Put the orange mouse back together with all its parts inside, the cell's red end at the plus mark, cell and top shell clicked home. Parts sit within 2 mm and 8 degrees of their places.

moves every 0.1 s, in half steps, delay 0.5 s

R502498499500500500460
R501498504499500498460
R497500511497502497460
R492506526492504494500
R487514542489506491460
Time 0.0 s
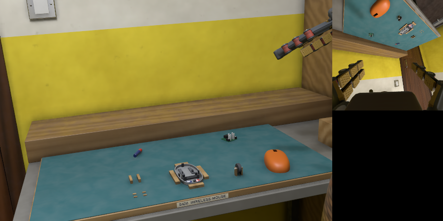C517 R568530457432554550439496421132e596428344

R480522560485508486460
R472528575484512482460
R469532582484512482460
R467534585484512482460
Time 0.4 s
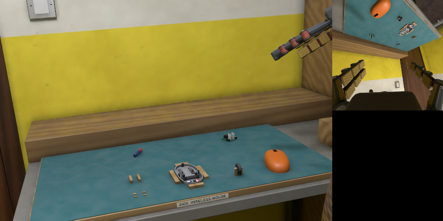C517 R566532461435558549437495422115e599426346

R468536587484514482460e484492615
R466538587485514482460e474506612
R465536585487514481500
R465532584487514481500e458510613
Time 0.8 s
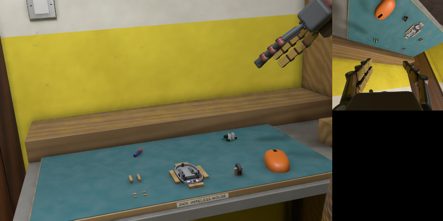C517 R560538475445571545432494427083e603422365

R467528579488514483500e457520597
R474522566490514484500
R482512546494512487500
R489508529495508491500
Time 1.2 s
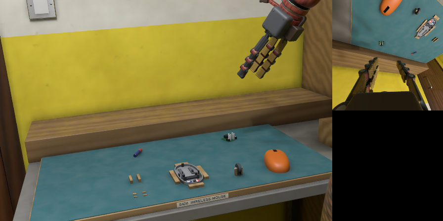C517 R552547495460583540424495435046e598420391

R496502514
hold
hold
R502496499
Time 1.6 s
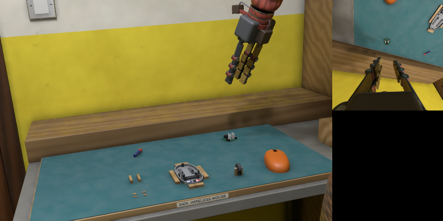C517 R545553509475590535418499443034e590423409

R503498501500500500500
R502502499
R502512499e497514509
R501526497e496526512
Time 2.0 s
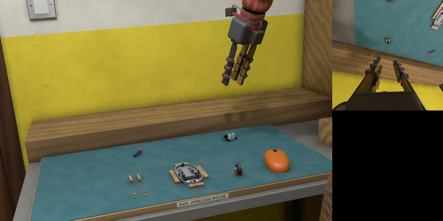C517 R544554511477591534417500444034e588423411

R501532497e496532512
R502526499e497530509
R504522499e496528508
R503518497e497526505
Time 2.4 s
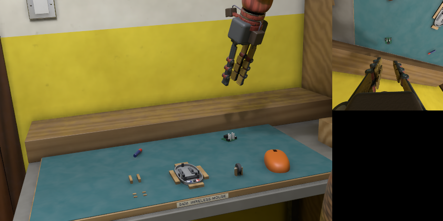C517 R544556511477591534417500444034e588424412

R503520497e498526507
R501522497e496526508
R502520499e496526508
R502516499e497524505
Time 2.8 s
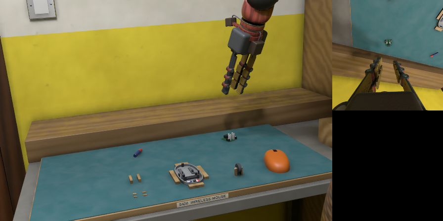C517 R544562511477591534417500444034e588430413

R502518499e498524507
R502518499e498524507
R501520497e496526508
R501518497e497524505
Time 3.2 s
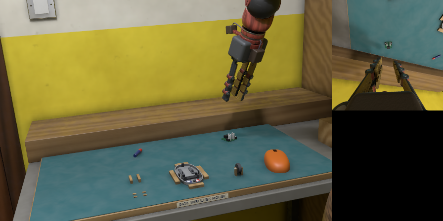C517 R544567511477591534417500444034e588435413

R503518497e498524507
R504516499e498524507
R502516499e498524507
R502518499e496524508
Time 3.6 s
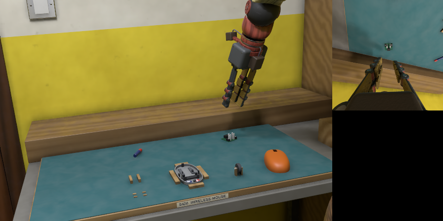C517 R544572511477591534417500444034e588440413

R502516499e498524507
R502518499e498524507
R501518497e498524507
R501512497e499522503
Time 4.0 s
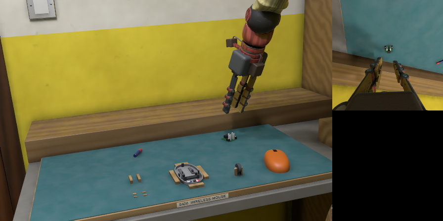C517 R544577511477591534417500444034e588444413

Re500516500
hold
Re497504505
hold
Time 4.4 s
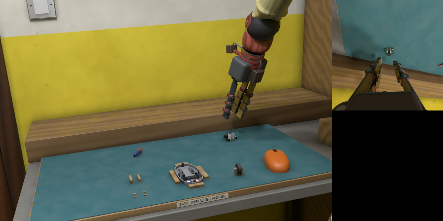C517 R544581511477591534417500444034e588449413

hold
R502500499
R499504498
R499512498
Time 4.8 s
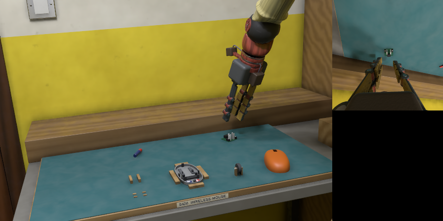C517 R544581511477591534417500444034e588451412

R497520497
R497526497
R497528499
R497528499500500500500
R499524498
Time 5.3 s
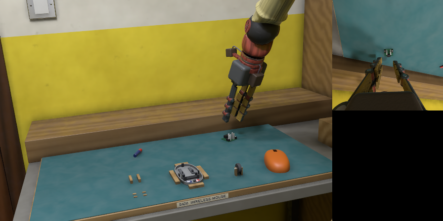C517 R544583511477591534417500444034e588451413

R501520497
R504512499
R504506499
hold
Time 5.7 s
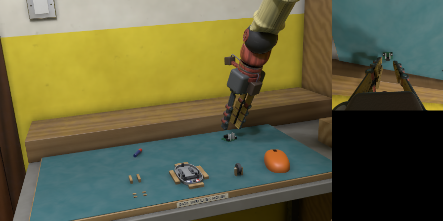C517 R543590511477591534417500444034e586454416

hold
hold
hold
hold
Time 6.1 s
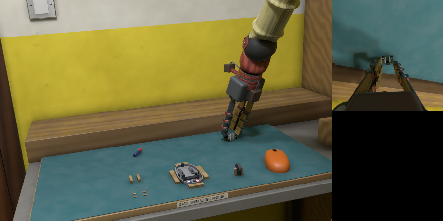C517 R543593511477591534417500444034e585456418

R503494497
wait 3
R502498499500500500481
R500500500
R500504500
hold
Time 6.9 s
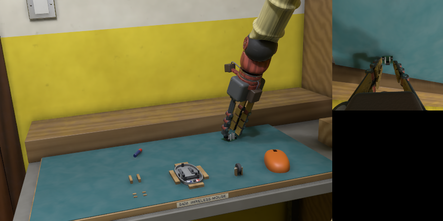C517 R543593511477591534417500444034e585455418

hold
hold
R502496499
hold
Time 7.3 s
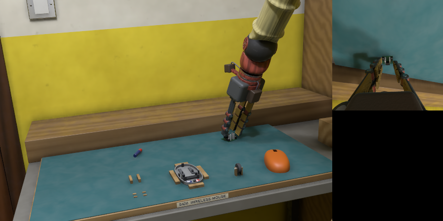C517 R543594511477591534417500444032e585456418

R502498499500500500495
hold
hold
R502488499
R501480497
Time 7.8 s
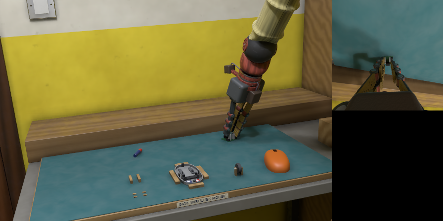C517 R543594511477591534417500444018e585456418

R501468496500496500500
R498460494499492496500
R494458489499480490500
R488464483497468486500
R483474474496458482500
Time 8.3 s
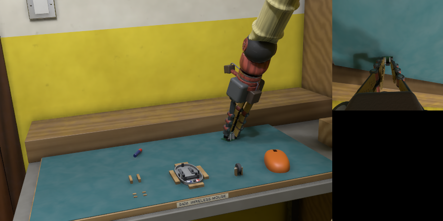C517 R543593511477591534417500444018e585455418

R477482470495450479500
R474490467495446479500
R475494464494444481500
R475498462492444484500
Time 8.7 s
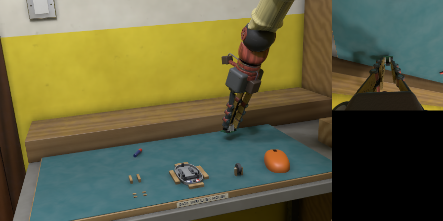C517 R541585509478593531424504435018e586452414

R475496462493444485500
R475496464491442486500
R475496462490442489500
R475496464490442491500
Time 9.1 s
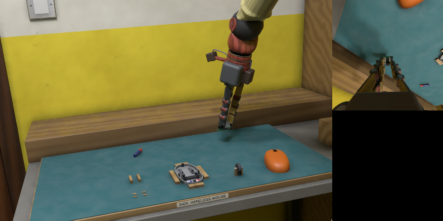C517 R536583503483596521455511412018e583451413

R475496464490442491500
R475496462489444493500
R475498462487444494500
R475498464486442496500
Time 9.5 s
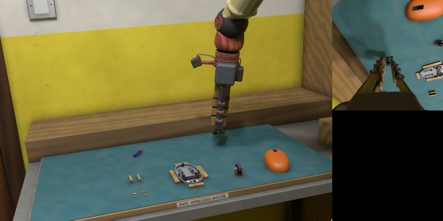C517 R530582495488599509498509400018e579452414

R475498464485442499500
R475498464485444501500
R475496462485444501500
R475496462484442503500
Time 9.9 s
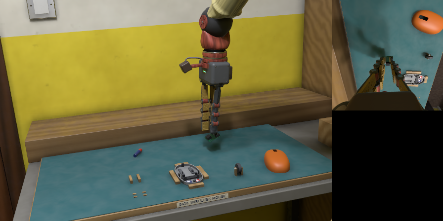C517 R524582486493600498540501408018e575453415

R475498464482442504500
R475500464481444506500
R475502464482446508500
R475508462480446511500
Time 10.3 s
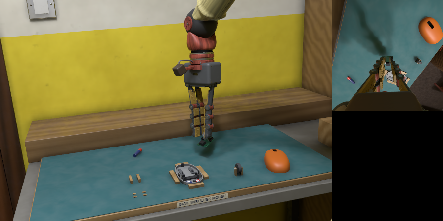C517 R518582479499599486575492435018e569456417

R477514463480446511500
R482518470482452510500
R486518477485460511500
R490512484489472510500
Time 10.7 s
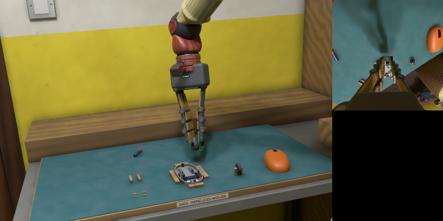C517 R512583471504596474596489474018e564459420

R496506489492482507500
R500500494
hold
R502496499500500500500
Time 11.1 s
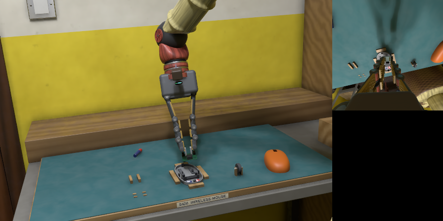C517 R507587464509593464599495513018e558464423

hold
R502498499
R503500497
R503502495
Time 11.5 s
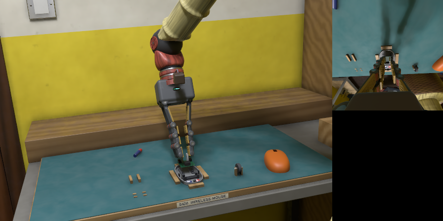C517 R505588462510591460597500524018e557465424

R502506493501500502500
R503508495
R503510497
R504510499
R504508499
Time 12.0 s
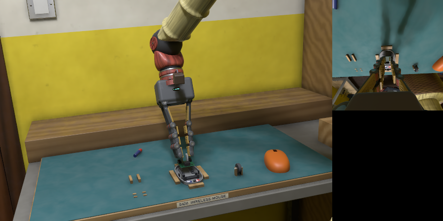C517 R505589462510591460597500524018e556466424

R502504499
R502500499503500501500
hold
hold
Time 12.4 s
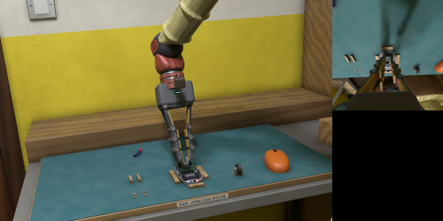C517 R505591461509591460597501524018e556466424

R504496499500498500510
hold
R501498497500500500500
hold
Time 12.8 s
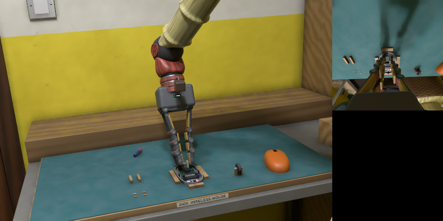C517 R505593461509592461597501524018e556466424

hold
R502496499
hold
hold
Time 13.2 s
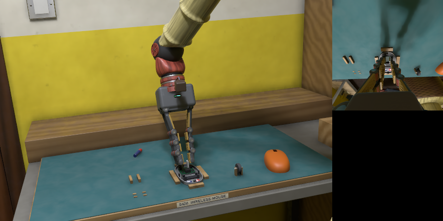C517 R505593461509592461597501525018e556466424

hold
R504490499
R504480499
R504470499
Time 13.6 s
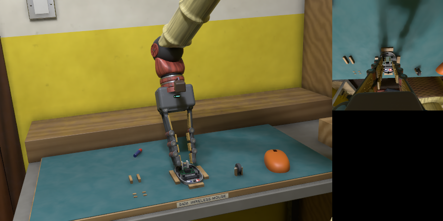C517 R505593461509592461597501525028e556466424

R506464498503500501500
R515462495509500503500
R524464490516500505500
R537472483525500506500
R547480482532500506500
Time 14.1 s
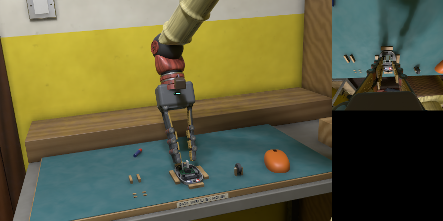C517 R505590461509592461597501525028e557465423

R554488480534500508500
R559494480537500509500
R563498479537498509500
R562500477537498509500
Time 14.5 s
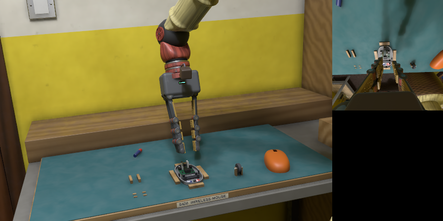C517 R510583459506596473597501525028e564456413

R560506478537500509500
R558512478536500507500
R551516481534500506500
R539516485527500506500
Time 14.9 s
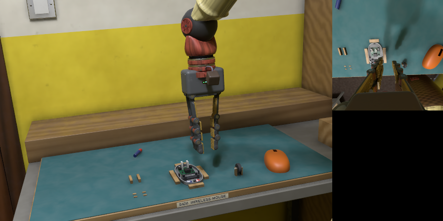C517 R522582455499600499597501525028e579447396

R526512489518500504500
R516506492511500503500
hold
R506498498502500499500
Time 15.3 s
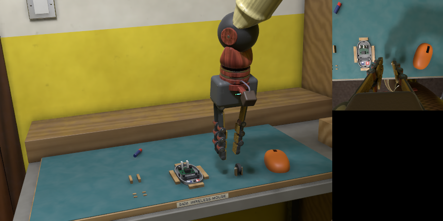C517 R534585451493596526597500525028e592444381

hold
hold
R502502499
R503510501
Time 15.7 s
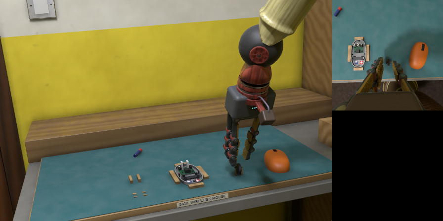C517 R538587449491593535597500525028e596446376

R503516503
R503518501501502502500
R503514501
R502510499500500500479
